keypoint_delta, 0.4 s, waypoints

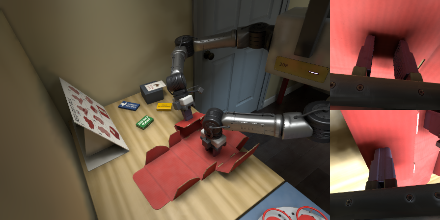R 47 605 702, 25 91 -35, 53 -42 -73, 0. L 137 679 561, 4 100 3, 59 0 -81, 32. Base. Camera 694, -6 62 78, 99 10 0

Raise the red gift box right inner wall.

R452511556491504514492506513 L502513500507500500503500507 B500500500
